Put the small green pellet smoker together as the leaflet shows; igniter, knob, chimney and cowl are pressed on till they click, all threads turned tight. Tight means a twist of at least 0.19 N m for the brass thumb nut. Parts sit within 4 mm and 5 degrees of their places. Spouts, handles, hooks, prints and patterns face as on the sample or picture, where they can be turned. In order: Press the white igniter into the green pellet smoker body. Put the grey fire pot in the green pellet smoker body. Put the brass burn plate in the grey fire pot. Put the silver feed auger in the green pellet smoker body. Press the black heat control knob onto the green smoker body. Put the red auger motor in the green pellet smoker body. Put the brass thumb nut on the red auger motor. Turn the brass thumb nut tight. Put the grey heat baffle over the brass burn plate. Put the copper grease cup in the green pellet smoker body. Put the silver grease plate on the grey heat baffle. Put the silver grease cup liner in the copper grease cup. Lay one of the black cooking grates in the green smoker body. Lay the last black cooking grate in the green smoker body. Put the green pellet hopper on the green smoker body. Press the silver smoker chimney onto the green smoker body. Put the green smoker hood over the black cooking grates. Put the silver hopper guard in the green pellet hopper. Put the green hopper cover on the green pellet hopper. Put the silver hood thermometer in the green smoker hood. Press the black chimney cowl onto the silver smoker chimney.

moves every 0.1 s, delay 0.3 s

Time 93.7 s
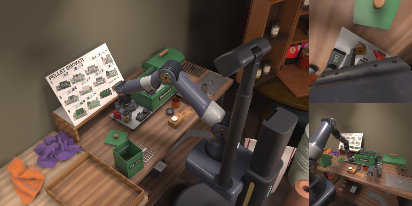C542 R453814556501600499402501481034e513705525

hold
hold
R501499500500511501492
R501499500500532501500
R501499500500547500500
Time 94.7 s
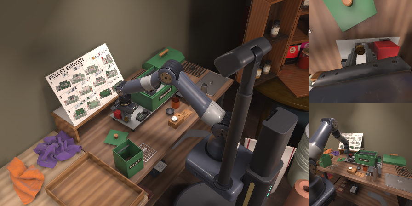C542 R453814556500600499413501550026e514705525

R501499500500552500500
R501499500500553500500
R501499500500553500500
R501499500500552500500
R501499500500552500500
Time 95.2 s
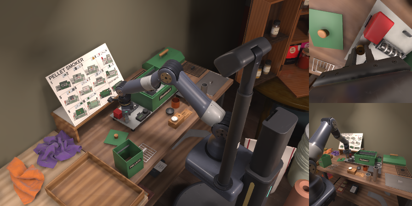C542 R453814556500600499504501600026e514705525

R501499500500553500500
R501499500500553500500
R501499500500552500500
R501499500500552500500
R501499500500551500500
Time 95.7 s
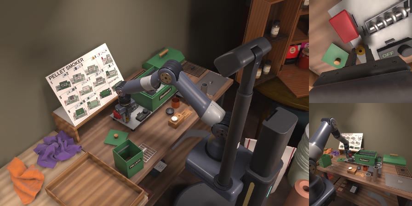C542 R453814556501600499585500553026e513705525

R501499500500552500500
R501499500500553500500
R501499500500552500500
R501499500500552500500
R501499500500552500500
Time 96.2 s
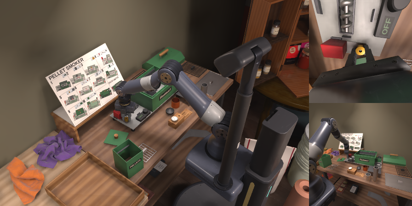C542 R453814556501600499591499459026e513705525

R501499500500552500500
R501499500500552500500
R501499500500554500500
R501499500500543500500
R502499500500522500500
